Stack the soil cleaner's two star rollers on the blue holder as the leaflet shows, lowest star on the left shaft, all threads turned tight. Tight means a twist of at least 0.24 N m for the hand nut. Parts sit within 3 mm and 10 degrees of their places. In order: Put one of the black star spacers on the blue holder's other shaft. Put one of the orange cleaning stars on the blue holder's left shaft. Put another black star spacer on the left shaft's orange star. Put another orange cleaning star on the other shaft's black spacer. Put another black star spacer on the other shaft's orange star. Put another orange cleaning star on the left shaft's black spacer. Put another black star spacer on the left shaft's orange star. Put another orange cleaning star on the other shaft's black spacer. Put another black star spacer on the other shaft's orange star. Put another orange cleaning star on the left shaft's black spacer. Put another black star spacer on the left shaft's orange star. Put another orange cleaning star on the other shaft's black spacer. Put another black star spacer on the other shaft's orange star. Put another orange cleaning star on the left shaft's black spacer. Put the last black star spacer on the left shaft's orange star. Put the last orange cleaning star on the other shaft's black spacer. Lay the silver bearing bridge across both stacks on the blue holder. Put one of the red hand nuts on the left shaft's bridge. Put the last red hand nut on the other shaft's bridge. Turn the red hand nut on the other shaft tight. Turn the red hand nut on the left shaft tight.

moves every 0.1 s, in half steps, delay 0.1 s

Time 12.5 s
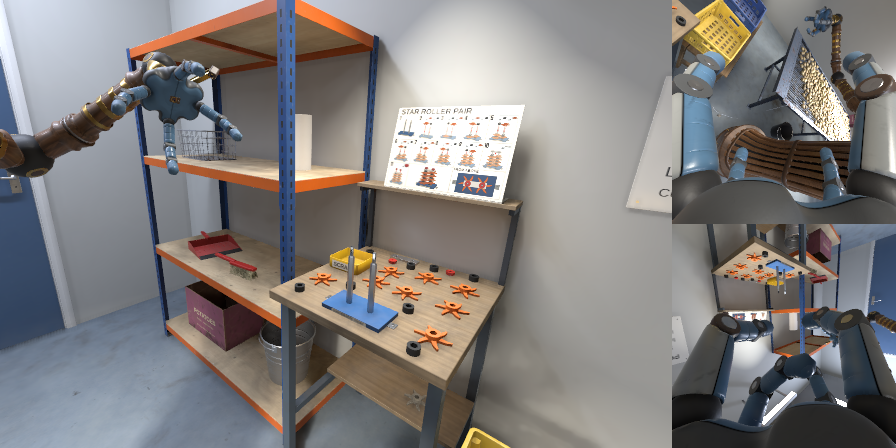C516 R555531269481529594430429507062t500466679i548500679m500548679r526500614e467530184 L420498417550543425540411476195t500610679i610500679m500390679r390500679e299524455

R517472563563510514500 L421482494487534451500
R522470572561510515500 L421500499493530445500
R530466579560512517500 L423502502499522443500
R536460583557516521500 L424496504505514442500
R540458585550518524500 L420490501509506442500
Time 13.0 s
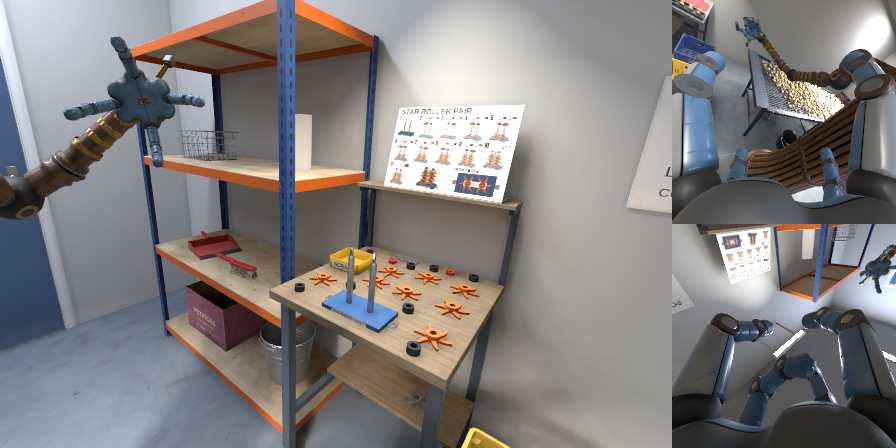C516 R564519291492467594440426469062t500466679i548500679m500548679r526500613e467556207 L398493416545514412481405476195t500610679i610500679m500390679r390500679e298553440

R541456587544520525500 L417484494512498443500
R541454587536522527500 L408482481510490448500
R541454587526522530500 L401484466507488456500e467564425
R537454589516524537500 L401490453506490466500e470556426
R530458588507526541500 L408498449504494476500
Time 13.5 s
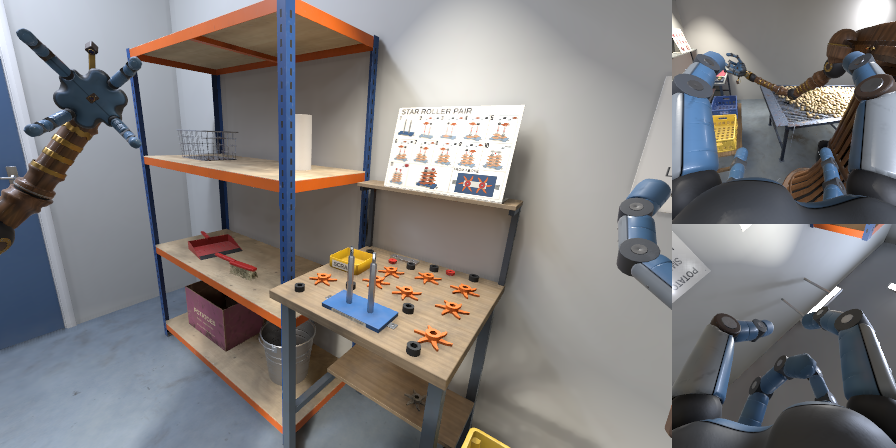C516 R577507314522444580453422459062t500466679i548500679m500548679r526500613e465567224 L374489409556499417446424464195t500610679i610500679m500390679r390500679e290571420

R512472574501528538500e477526511 L423502453504500485500
R495486558494528534500e478514486 L439502461504502489500
R486492549492528533500e492488453 L447502466503504492500
R476496538491528527500e509458424 L459502471
R468504529490528521500e524430408 L469502477501504497500
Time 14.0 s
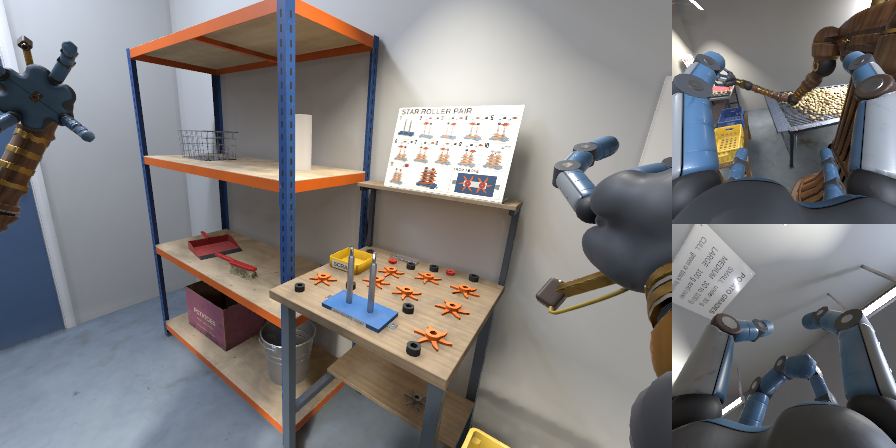C516 R579504329553458573469410471062t500466679i548500679m500548679r526500613e461568220 L359489400557496418439431461195t500610679i610500679m500390679r390500679e288579409

R468512525487526520500e535410413 L475502481503504496500
R465520524483526520500e544400431 L480502486
R457530526475528521500e550402451 L489500492
R451534527469528522500e548420479
R445538525462524527500e547432499 L497498499
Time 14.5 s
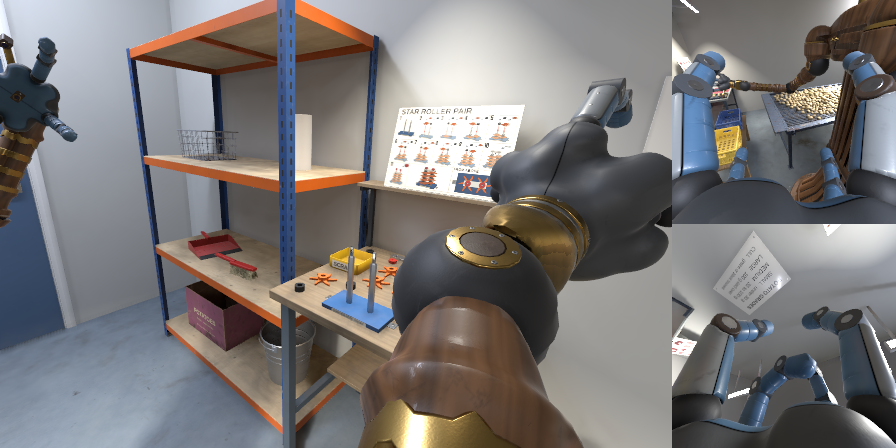C516 R569510336577481561481402493062t500466679i548500679m500548679r526500613e470548201 L354490396556495417437433461195t500610679i610500679m500390679r390500679e287580405

R441540520455520531500e552426510
R440540514450510534500e554420516
R440536509448502539500e557404516
R443534506448492539500e556378510
R445532502450484538500e549364505
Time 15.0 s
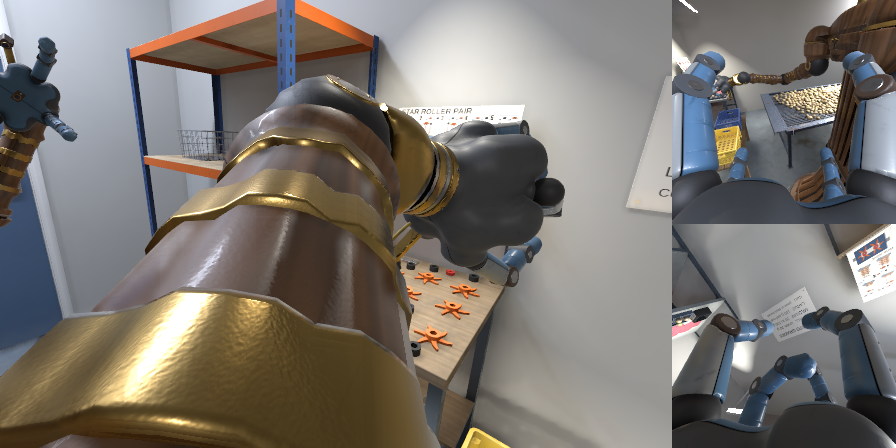C516 R553525339580535549513410542062t500466679i548500679m500548679r526500613e485521202 L354490396555496417437432462195t500610679i610500679m500390679r390500679e287580406

R445534496454478538500e536368500
R444532494457472539500e525380501
R444534490460466537500
R446536489464462536500
R445536487468458534500
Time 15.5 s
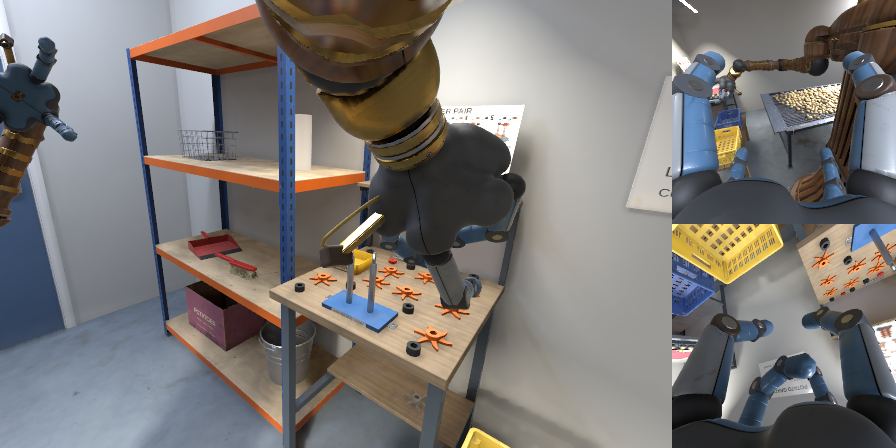C516 R538537336553573544521438576062t500466679i548500679m500548679r526500613e490497201 L354490396555496417437433462195t500610679i610500679m500390679r390500679e287580406

R446536484472454534500
R446538482476450532500 L497500499
R446538482478448533500
R448538481482448531500
R450538480484448530500
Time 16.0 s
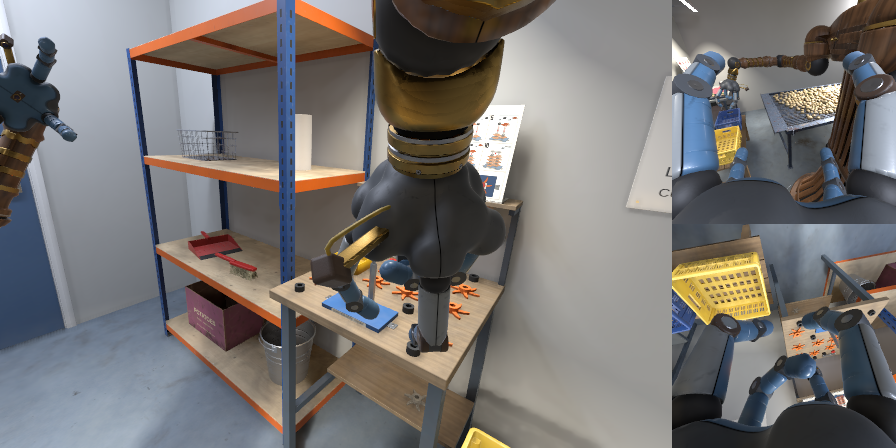C516 R520551329505593535493465593062t500466679i548500679m500548679r526500613e491490203 L354490396555496417437432462195t500610679i610500679m500390679r390500679e287580406

R453538481486446531500e517520534
R455536482486446531500e519524544 Le502500499
R457534481488450530500e520530550
R458534483490452529500e520530555
R466530485492458524500e518526549
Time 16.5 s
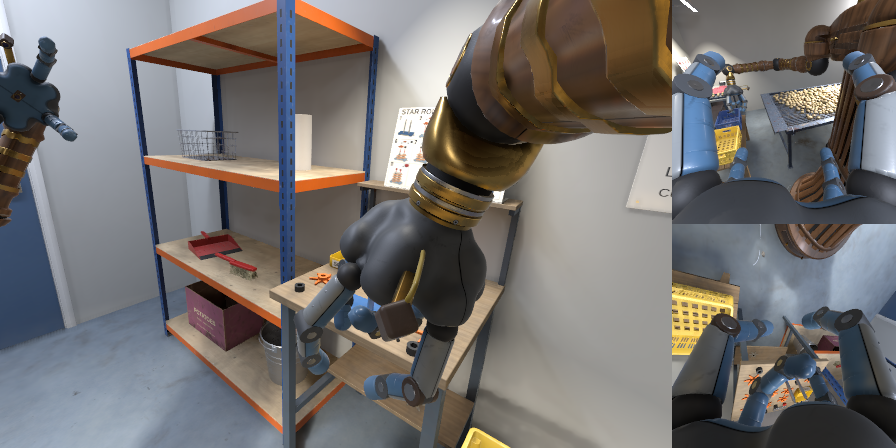C516 R506562322465592515457470585062t500466679i548500679m500548679r526500613e495497213 L354490396555496417437432462195t500610679i610500679m500390679r390500679e287580405

R475522490494468519500e515502539
R482512495496482511500e511490528
R493502499
R498498501500498500500
hold
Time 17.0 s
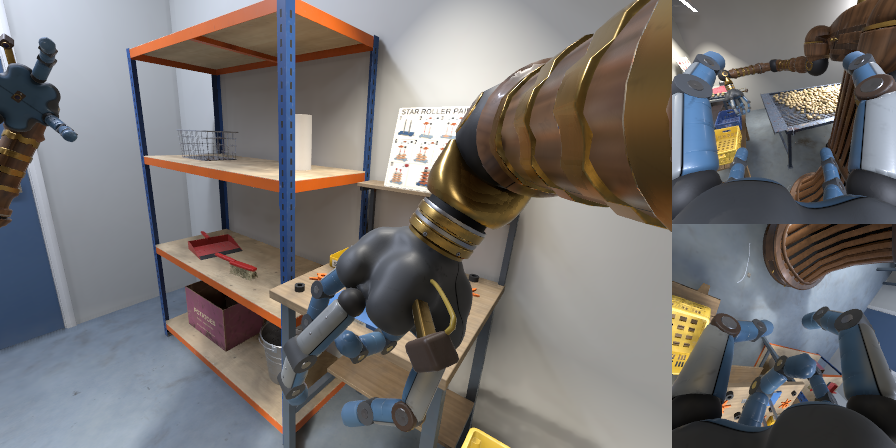C516 R502565320455589506447468578062t500466679i548500679m500548679r526500613e497497218 L354490396555496417437433462195t500610679i610500679m500390679r390500679e287580406

hold
hold
hold
R501500497 L496498497
hold
hold
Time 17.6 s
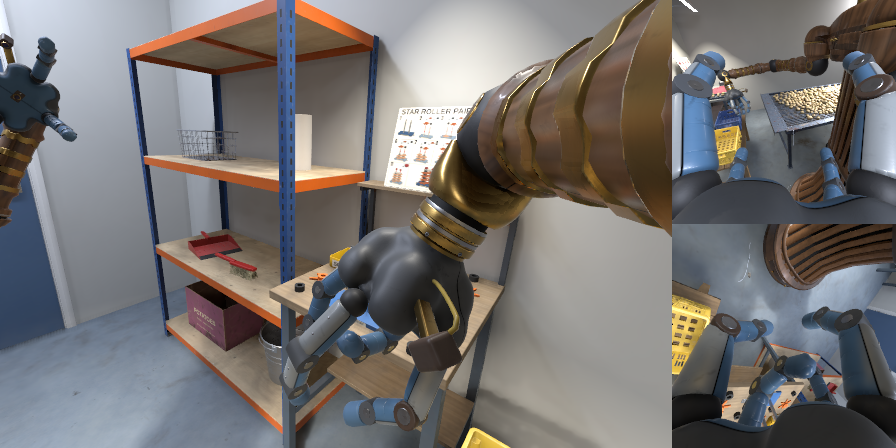C516 R502566320455589506447468578062t500466679i548500679m500548679r526500613e497497218 L354490396555496417437432462195t500610679i610500679m500390679r390500679e287580406

hold
hold
B503501501
B508502502
B514503503
B519505505
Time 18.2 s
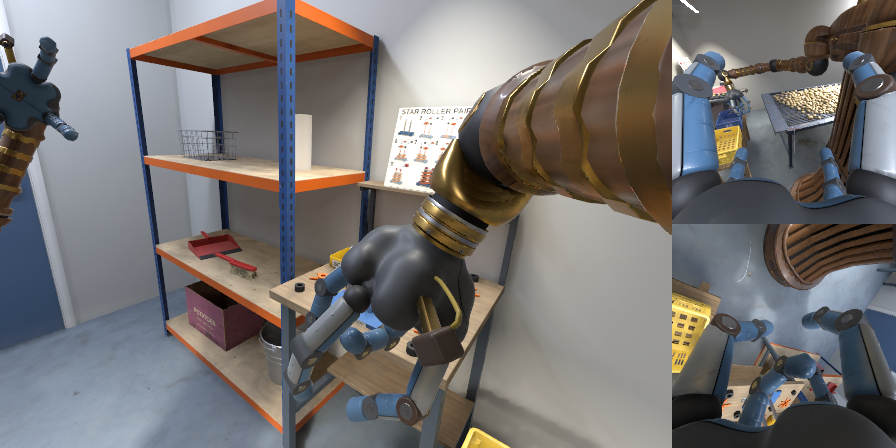C516 R503565322455589506446468578062t500466679i548500679m500548679r526500613e498497220 L354489398556496417437433461195t500610679i610500679m500390679r390500679e287580407

B524506507
B528507507
B532509508
B536510509
L496500500 B540510511
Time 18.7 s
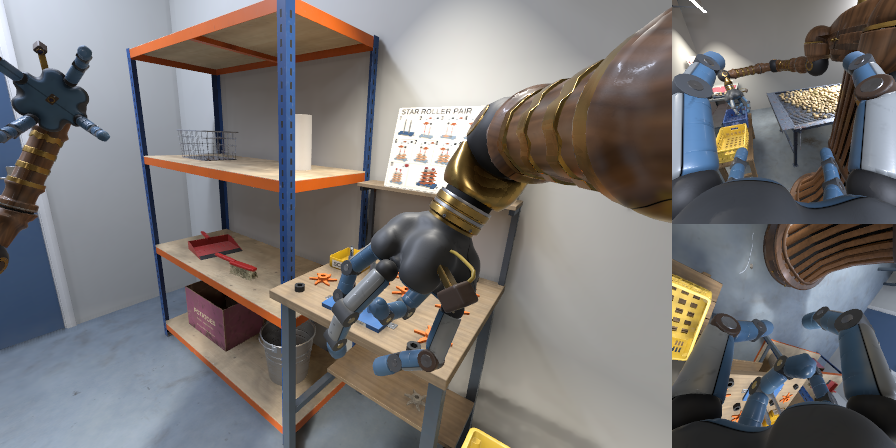C516 R514565341455589505444468576062t500466679i548500679m500548679r526500613e512497240 L362490412558496419438433459195t500610679i610500679m500390679r390500679e295580420

B543511512
B546512512
B548513512
B550514513
B552514514
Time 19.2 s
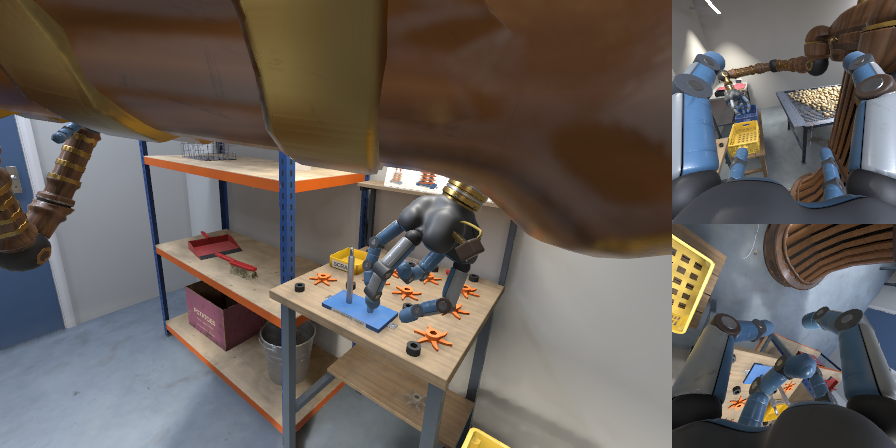C516 R526566368455589503441468574062t500466679i548500679m500548679r526500613e526497262 L372490432562496421440432457195t500610679i610500679m500390679r390500679e303580434

B553514514
B554514514
B554514514
R497498499 B553514514
B552514514
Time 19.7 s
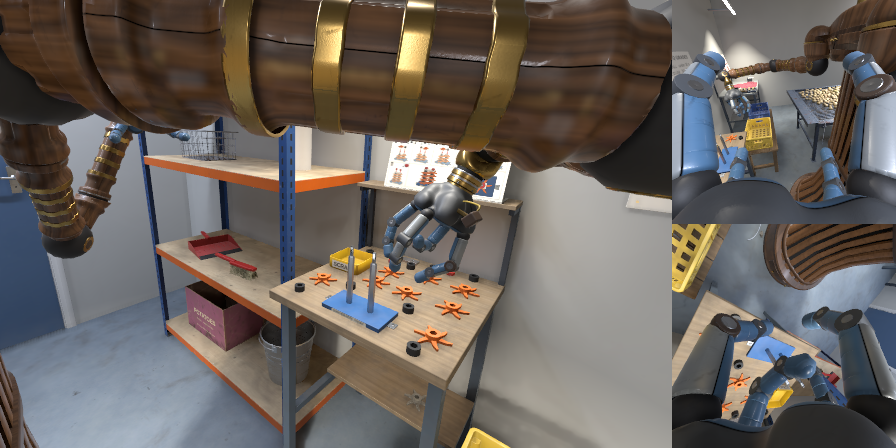C516 R541566405455589500437468570062t500466679i548500679m500548679r526500613e550497303 L384490461566496425443432453195t500610679i610500679m500390679r390500679e316580461

B550513513
B548512513
B546512512
B544512511
B540511511
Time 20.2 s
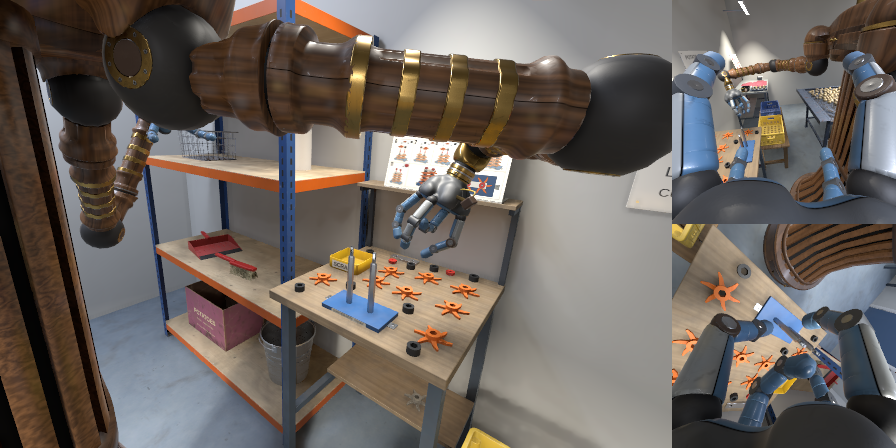C516 R552566436455589498433468567062t500466679i548500679m500548679r526500613e566497335 L392490484570496428445432451195t500610679i610500679m500390679r390500679e325580481

B536509510
B532508509
B528507507
B524506506
B519505505
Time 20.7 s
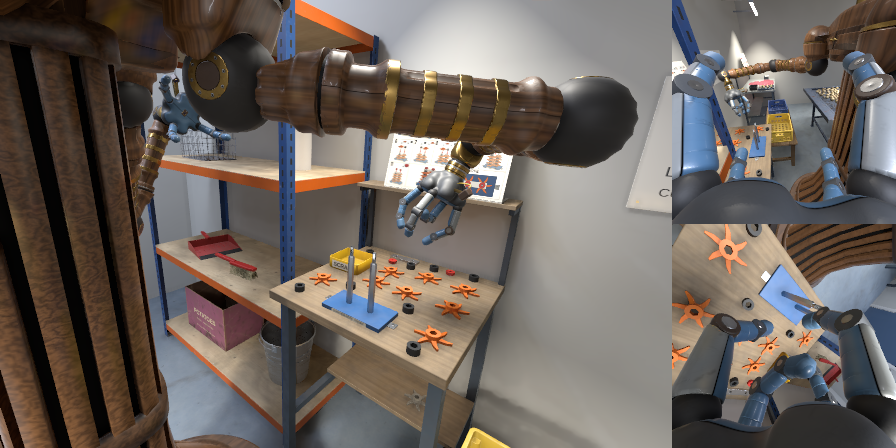C516 R558565456455589496431468565062t500466679i548500679m500548679r526500613e574497353 L396490498572496431447432449195t500610679i610500679m500390679r390500679e329580492

B514504504
B509503502
hold
hold
hold
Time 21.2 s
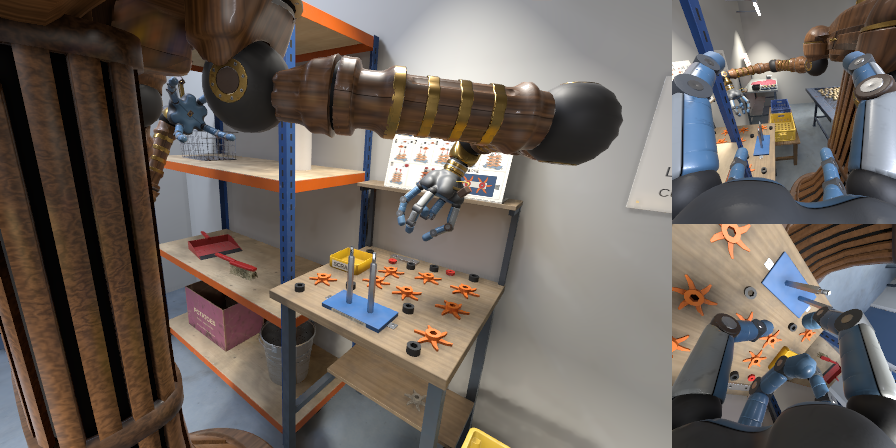C516 R559565462455589496431468565062t500466679i548500679m500548679r526500613e577497361 L398490503572496431447433449195t500610679i610500679m500390679r390500679e330580498

hold
hold
hold
hold
hold
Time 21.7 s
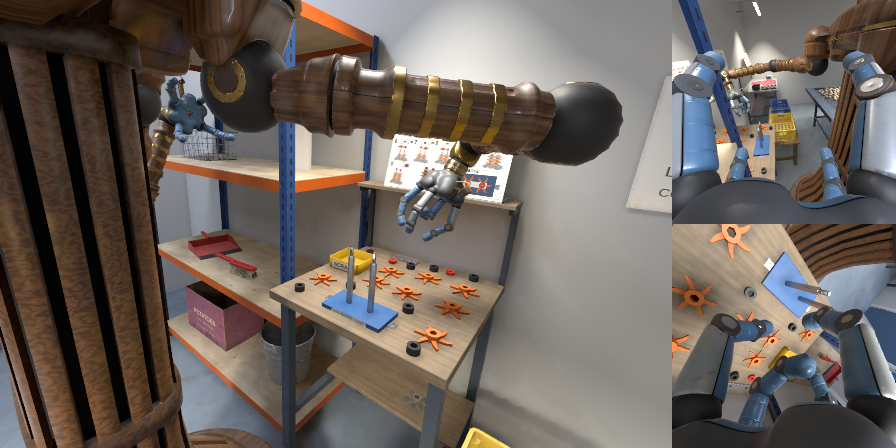C516 R560566462455589496431468565062t500466679i548500679m500548679r526500613e577497361 L398490503572496431447432449195t500610679i610500679m500390679r390500679e331580498

hold
R502522495500498500500
R505550493500494500500
R511574490500492500500e497538513
R514588487500492500500e495540509
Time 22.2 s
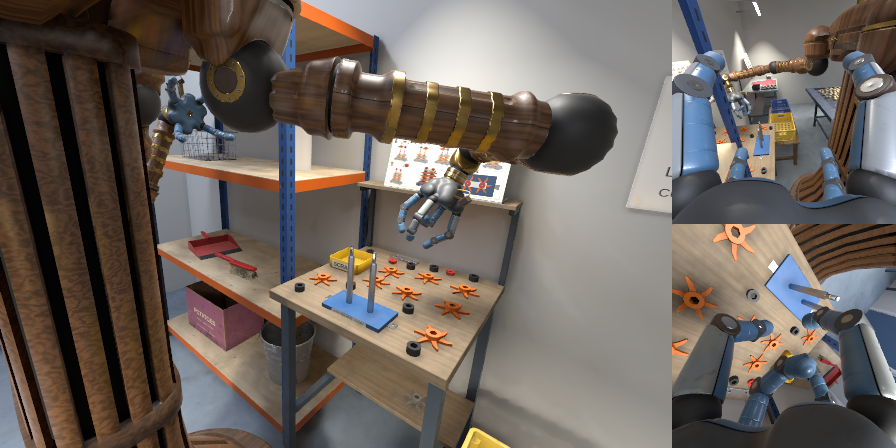C516 R561575461455589494428468562062t500466679i548500679m500548679r526500613e577502362 L398490503573496431447432449195t500610679i610500679m500390679r390500679e330580498

R514594487502490499500e494546510
R514596487501490497500e492548511
R511592486499492498500e492546515
R510584488499492498500e492540515
R509568491501492497500e494530514
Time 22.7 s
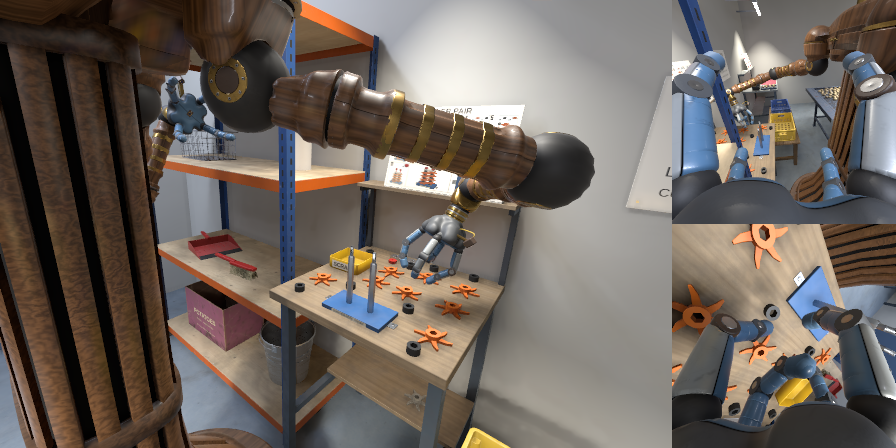C516 R565599458455589490424467556062t500466679i548500679m500548679r526500613e575513364 L398490503573496431447432448195t500610679i610500679m500390679r390500679e330580498

R505548493
R504524494501498497500
hold
hold
hold
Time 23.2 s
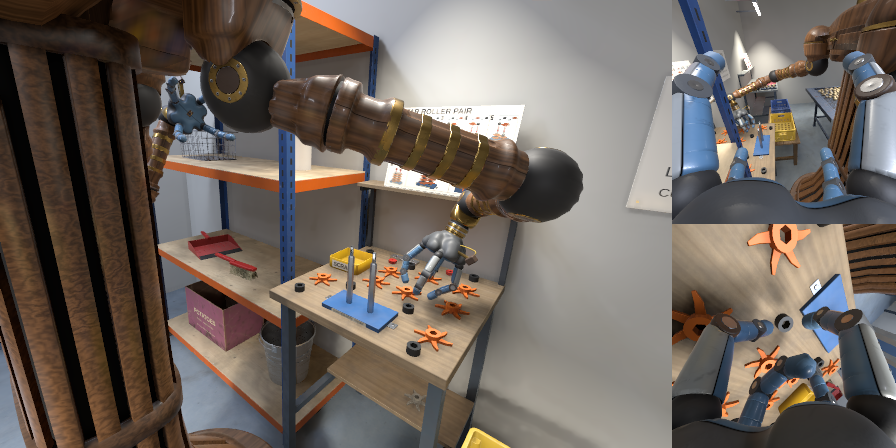C516 R566608456456589489422468553062t500466679i548500679m500548679r526500613e574518366 L398490503573496431447432449195t500610679i610500679m500390679r390500679e330580498

Rt500512501
Rt500514500
Rt500524491
Rt500527486
Rt500525485
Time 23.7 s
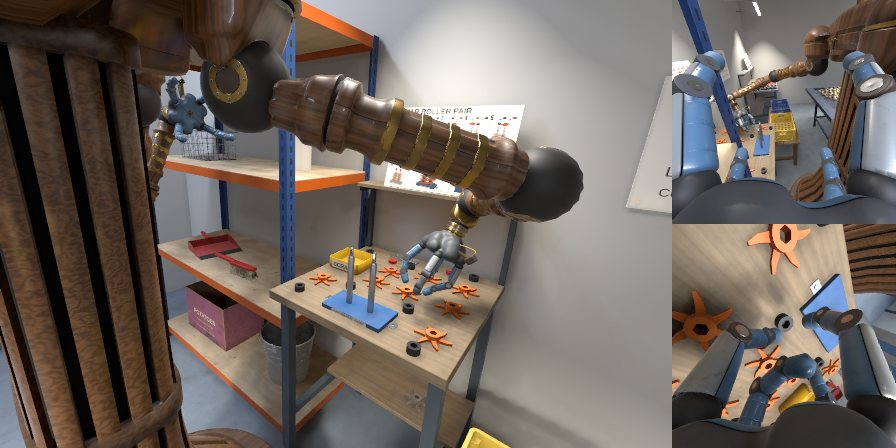C516 R566608457456589489422468553041t500487674i548500679m500548679r526500613e574518366 L398490503572496431447432449195t500610679i610500679m500390679r390500679e330580498

Rt500521486
Rt500519485
Rt500518485
Rt500513488
hold
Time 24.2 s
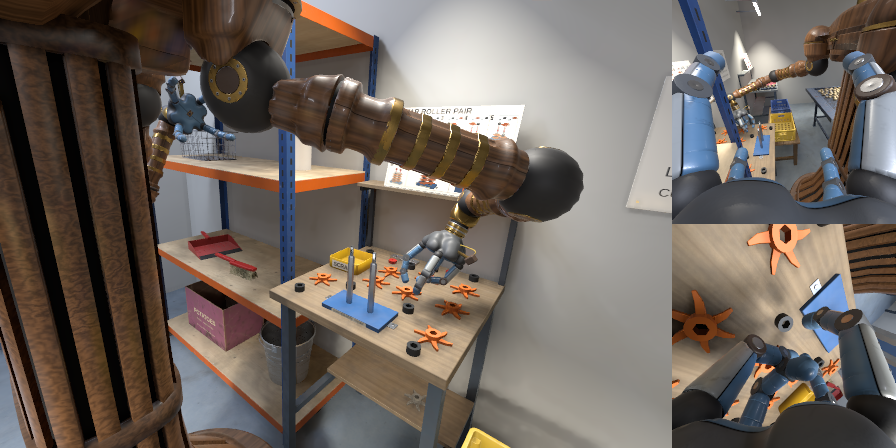C516 R566608457456589489422468553010t500518655i548500679m500548679r527502611e574518366 L398490503572496431447432449195t500610679i610500679m500390679r390500679e330580498

Rt500508490
Rt500506491
R497504499t500502496
R495526498t500502497
R494550496t500502496
